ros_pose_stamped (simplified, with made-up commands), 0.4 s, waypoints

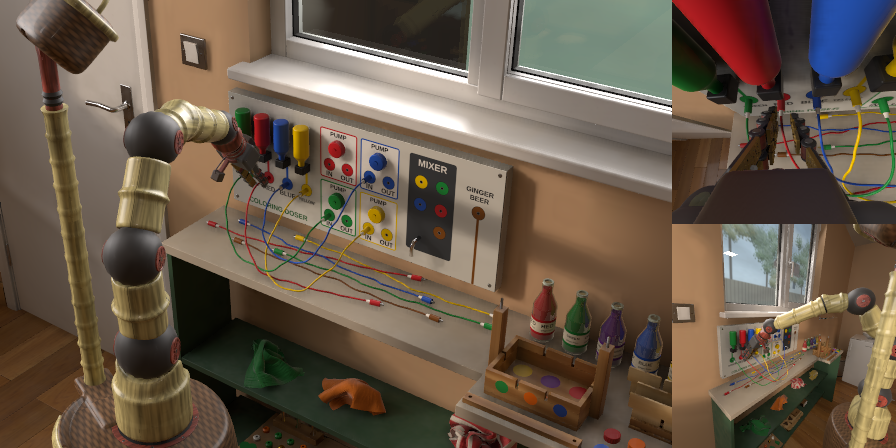R 548 469 180, 53 33 -78, 39 -91 -13, 20. Base. Camera -512 -1530 1346, 47 73 -50, 84 -54 0
pose: {position: {x: 0.5479, y: 0.4685, z: 0.1800}, orientation: {x: -0.928, y: -0.170, z: -0.306, w: 0.124}}
gripper: {position: 0.0201}
base: {forward: 0.0000, left: 0.0000, turn_left: 0.000}

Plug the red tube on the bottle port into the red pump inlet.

pose: {position: {x: 0.5623, y: 0.3149, z: 0.2339}, orientation: {x: -0.965, y: -0.016, z: -0.251, w: 0.071}}
base: {forward: 0.0002, left: 0.0001, turn_left: 0.000}
